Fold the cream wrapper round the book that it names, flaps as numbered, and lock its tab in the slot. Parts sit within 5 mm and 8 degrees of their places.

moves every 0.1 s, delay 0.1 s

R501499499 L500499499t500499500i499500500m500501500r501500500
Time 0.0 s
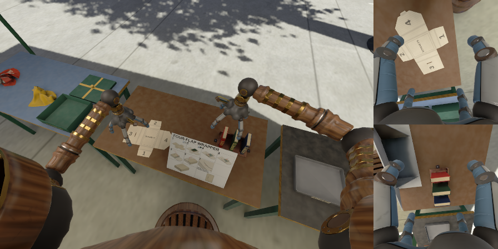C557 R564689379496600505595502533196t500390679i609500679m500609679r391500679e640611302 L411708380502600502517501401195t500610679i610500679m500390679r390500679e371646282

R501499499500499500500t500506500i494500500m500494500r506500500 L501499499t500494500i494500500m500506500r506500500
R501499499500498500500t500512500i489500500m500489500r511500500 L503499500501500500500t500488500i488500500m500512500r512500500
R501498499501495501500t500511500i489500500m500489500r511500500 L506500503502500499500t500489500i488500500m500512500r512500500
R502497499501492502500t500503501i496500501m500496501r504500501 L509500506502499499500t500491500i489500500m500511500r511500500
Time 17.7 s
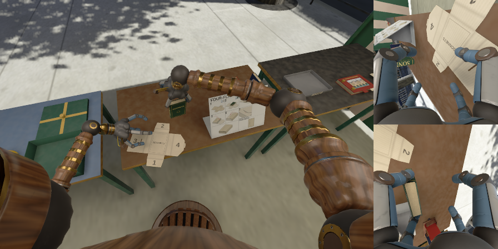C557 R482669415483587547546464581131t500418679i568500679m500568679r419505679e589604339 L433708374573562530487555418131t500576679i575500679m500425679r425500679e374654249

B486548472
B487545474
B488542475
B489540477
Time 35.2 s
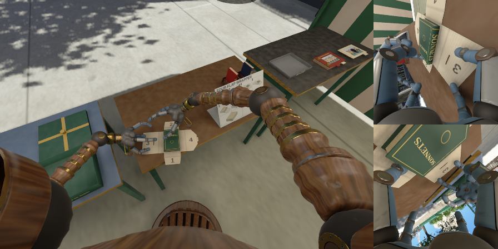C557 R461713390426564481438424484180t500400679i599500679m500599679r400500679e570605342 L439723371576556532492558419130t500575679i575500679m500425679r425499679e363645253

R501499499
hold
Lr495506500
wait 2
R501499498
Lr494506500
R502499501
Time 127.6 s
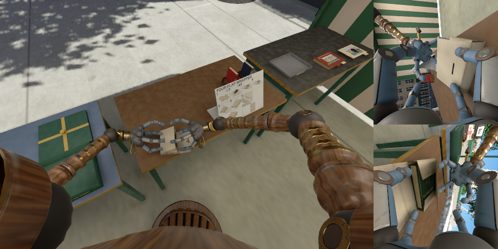C557 R485718370409540492466435568160t500410679i590500679m500590679r410500679e607619324 L461711366597523508490568428131t500576678i576500679m500425679r424500678e367646271

R501505499
R501504498
Rt500499500
R500502499
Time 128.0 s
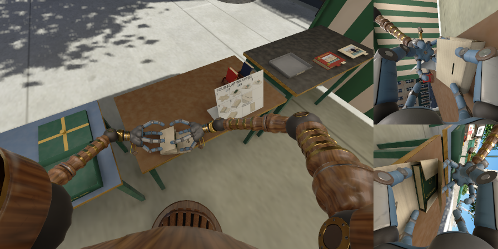C557 R485720370409540492466436568158t500413679i590500679m500590679r411502679e606619325 L460711366597523509490569428131t500576678i576500679m500425679r424500678e367646271

Rt500497500 Lt500503501
Rt500496500r499497500
R500502499501500500500
Rt500495500r499496500
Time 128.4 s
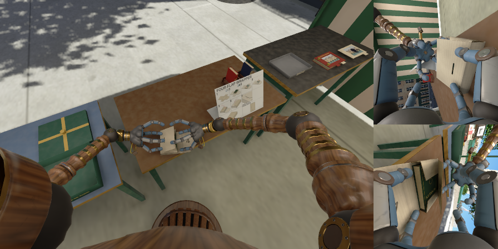C557 R485720370409541492465436568158t500413679i590500679m500590679r411502679e606619325 L460711366597523508490569428131t500576679i576500679m500425679r424500678e367646271

Rt500495499
Rt500494499r499495500 L502500500
R501502499 L505500500
Rt500494499 L507501501501499501500
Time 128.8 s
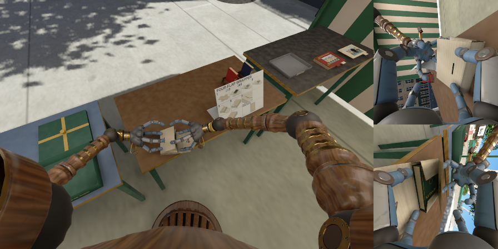C557 R485720370409541492465436568158t500412679i590500679m500590679r411501679e606619325 L461711366597523508490568428132t500576679i576500679m500425679r424500678e367646272

Rt500493500r498495500 L510502501501499502500e499499506
L511503501500500502500e500499507
Rr498495500 L509504501e504502506
Rt500493499 L507504501t500501499
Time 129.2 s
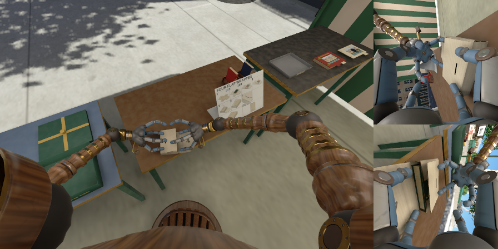C557 R485719370409541492465436568159t500412679i590500679m500590679r411501679e606618325 L464712367596526508488568428132t500577679i576500679m500425679r425500678e367645274

L506505500
R500502498t500493499 L506505499501500500500t500501500r498502501
R501498498r497496500
R504491498501499501500t500492499 Lr497504501
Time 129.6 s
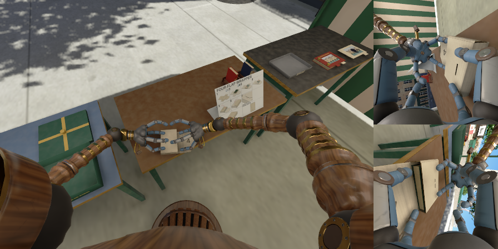C557 R486719370409541492465436568160t500411679i590500679m500590679r411499679e607618326 L465713368596527509488568428130t500574678i576500679m500425679r426497679e367646274

R510479498505497502500 Lr497505500
R516471499509496503500t500502500r500502500 Lt500505500r497506500
R517477499509495503500t500506501r501504500 Lr496507499
R515487500509495503500 Lt500506500r496508499
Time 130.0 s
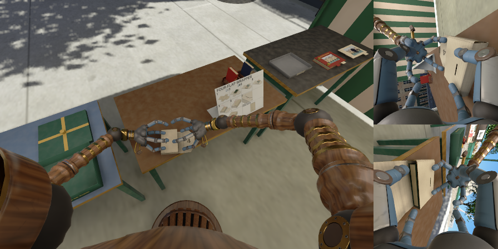C557 R490710370409540492464429561165t500406678i590500679m500590679r409497679e615613324 L466713368596527509487568428129t500574679i576500679m500425679r426496679e367646274

R517491503511495503500t500503500
R522491505513495502500 Lr496508500
R524492506514494502500 Lt500506500r495508500
R523493506515493503500 Lt500506501r495509500
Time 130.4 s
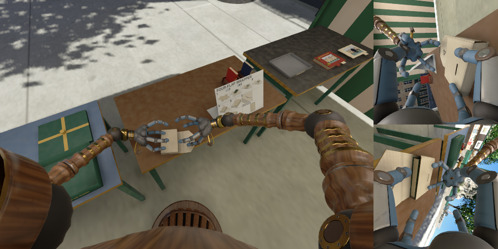C557 R498706371408538492462418544160t500410679i590500679m500590679r410500679e621612320 L466713368596527509487568428130t500574679i576500679m500425679r426498679e367646274

R521495505515493503500 Lt500507501
R519496503514494502500 Lr495509500
R516497501514495501500
R513500499513495501500 Lt500507500
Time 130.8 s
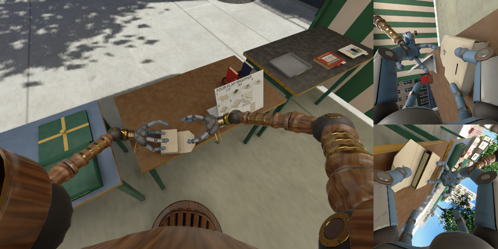C557 R507704374408537491462410520160t500410679i590500679m500590679r410500679e625613316 L465713368596527509487569428130t500575679i576500679m500425679r425500679e367646274

R512504497513494502500
R511506497512495502500
R508508497508497501500 Lt500507499
R505509498505498500500
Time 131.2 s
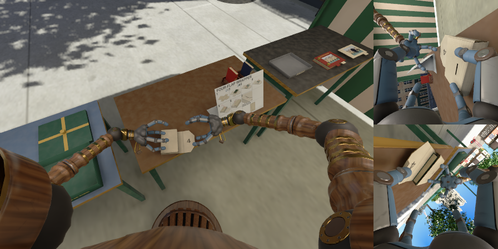C557 R512706373408537491463407500160t500410679i590500679m500590679r410500679e627617312 L465713368596527509487569428131t500575679i576500679m500425679r425500679e367646274

R500510498
R497511499
R497510499500500500500 Lr495507499
R497507499 Lt500508500
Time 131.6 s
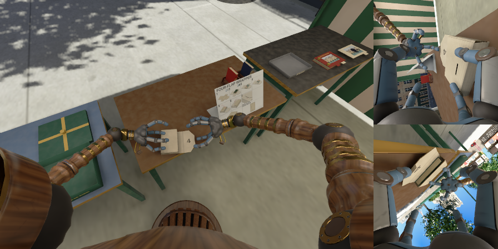C557 R512711372408537491463407497160t500410679i590500679m500590679r410500679e624620312 L465713368596527509488569428131t500575679i576500679m500425679r425500679e367646274

hold
hold
Lr494507499
hold
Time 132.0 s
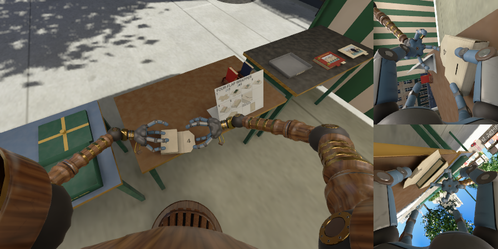C557 R511712372408537491463407497160t500410679i590500679m500590679r410500679e623621312 L465713368596527509487569428131t500575679i576500679m500425679r425500679e367646274

hold
R498501498500501500500
R496503497500503500500
R496502498
R497498499
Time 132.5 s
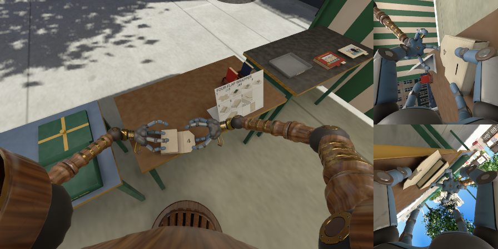C557 R510713372407537493463407498160t500410679i590500679m500590679r410500679e624622311 L465713368596527509487569428131t500575679i576500679m500425679r425500679e367646274

R496493499 Lr493507500
R495489499 Lt500509500
R493483498
R488478498t500501500
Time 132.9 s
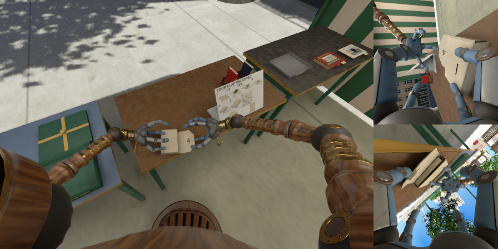C557 R507709372408537494463407498161t500410679i590500679m500590679r410500679e625619312 L465713368596527509487569428131t500575679i576500679m500425679r425500679e367646274

R482477498
R478480498
R484494498
R491510498
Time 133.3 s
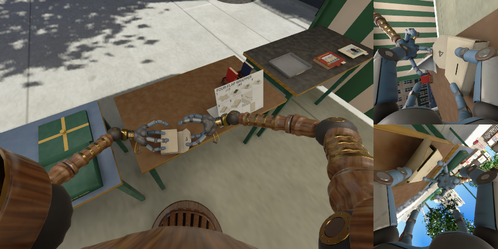C557 R500702371408538493462407498160t500411679i590500679m500590679r410500679e625615315 L465713368596527509487569429131t500576679i576500679m500425679r425501679e367646274

R491520498t500500501 Lr493506499
R488521498
R491514498
Lt500508501
